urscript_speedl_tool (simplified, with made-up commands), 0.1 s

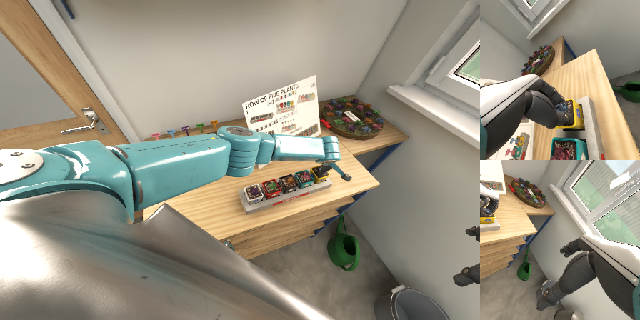R 429 362 61, 0 100 0, 77 0 64, 96, tips 15 -12 123, 21 106 124, 4 106 125. L 330 566 391, 0 100 -1, -69 0 -72, 8, tips 15 -33 125, 22 -56 125, 4 -55 126. Base. Head 32 52. Camera 655, 0 78 62, 100 0 0

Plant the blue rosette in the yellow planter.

right: speedl(in_tool([0.000, 0.000, 0.000, 0.00, 0.00, 0.00]), a=5)
right: rq_move(0)
right: set_thumb([0.000, 0.000, 0.000])
right: set_index([0.000, 0.000, 0.000])
right: set_middle([0.000, 0.000, 0.000])
left: speedl(in_tool([-0.005, 0.008, 0.005, 0.00, 0.00, 0.00]), a=5)
left: rq_move(255)
left: set_thumb([-0.010, 0.046, 0.019])
left: set_index([-0.001, -0.038, 0.018])
left: set_middle([0.003, -0.027, 0.016])
set_base([0.000, 0.000, 0.00])
set_head([0.00, 0.00])
